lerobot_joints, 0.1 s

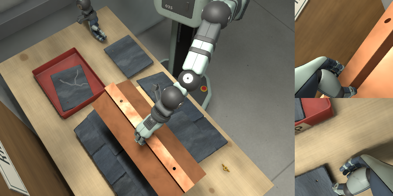R joints 113 117 49 118 71 -6 12, 232 -359 837, 15 87 -47, -8 -46 -88, 30, tips 12 18 104, 17 61 105, 4 61 105, -11 61 102. L joints 130 -2 -6 64 -24 -29 -6, 679 144 1093, 0 0 -100, -91 41 0, 34, tips 11 -13 105, 17 -60 106, 3 -61 105, -10 -61 102. Torso joints 760. Base. Camera 973 325 2037, -40 -23 -89, -48 88 -1
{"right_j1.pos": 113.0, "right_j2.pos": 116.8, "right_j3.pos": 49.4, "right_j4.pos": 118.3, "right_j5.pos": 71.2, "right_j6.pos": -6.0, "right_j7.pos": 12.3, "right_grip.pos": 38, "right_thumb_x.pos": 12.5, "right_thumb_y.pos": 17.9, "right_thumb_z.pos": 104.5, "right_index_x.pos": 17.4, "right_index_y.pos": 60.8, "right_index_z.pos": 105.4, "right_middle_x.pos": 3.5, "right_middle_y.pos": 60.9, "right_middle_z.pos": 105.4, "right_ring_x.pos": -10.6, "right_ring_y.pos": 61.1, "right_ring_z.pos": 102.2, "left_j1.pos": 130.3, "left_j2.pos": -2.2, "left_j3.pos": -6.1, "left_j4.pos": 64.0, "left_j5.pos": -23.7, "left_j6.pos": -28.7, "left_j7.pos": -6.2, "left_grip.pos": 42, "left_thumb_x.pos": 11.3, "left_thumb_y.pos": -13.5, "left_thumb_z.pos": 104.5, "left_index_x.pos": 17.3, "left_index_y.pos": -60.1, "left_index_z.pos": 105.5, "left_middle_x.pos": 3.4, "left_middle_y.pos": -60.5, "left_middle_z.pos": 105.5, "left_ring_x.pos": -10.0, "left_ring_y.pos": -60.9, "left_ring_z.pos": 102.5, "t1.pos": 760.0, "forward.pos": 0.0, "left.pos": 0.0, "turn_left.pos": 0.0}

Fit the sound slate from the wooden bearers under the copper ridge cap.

{"right_j1.pos": 112.9, "right_j2.pos": 116.9, "right_j3.pos": 49.3, "right_j4.pos": 118.1, "right_j5.pos": 71.1, "right_j6.pos": -5.9, "right_j7.pos": 11.9, "right_grip.pos": 37, "right_thumb_x.pos": 12.8, "right_thumb_y.pos": 18.5, "right_thumb_z.pos": 104.7, "right_index_x.pos": 17.1, "right_index_y.pos": 60.7, "right_index_z.pos": 105.0, "right_middle_x.pos": 3.5, "right_middle_y.pos": 61.8, "right_middle_z.pos": 105.0, "right_ring_x.pos": -10.8, "right_ring_y.pos": 61.2, "right_ring_z.pos": 102.2, "left_j1.pos": 130.9, "left_j2.pos": -2.2, "left_j3.pos": -6.1, "left_j4.pos": 64.3, "left_j5.pos": -23.7, "left_j6.pos": -29.0, "left_j7.pos": -6.1, "left_grip.pos": 24, "left_thumb_x.pos": 13.3, "left_thumb_y.pos": -43.5, "left_thumb_z.pos": 96.5, "left_index_x.pos": 16.2, "left_index_y.pos": -43.0, "left_index_z.pos": 100.6, "left_middle_x.pos": 3.3, "left_middle_y.pos": -51.5, "left_middle_z.pos": 102.3, "left_ring_x.pos": -10.2, "left_ring_y.pos": -56.2, "left_ring_z.pos": 101.3, "t1.pos": 760.3, "forward.pos": 0.0, "left.pos": 0.0, "turn_left.pos": 0.0}
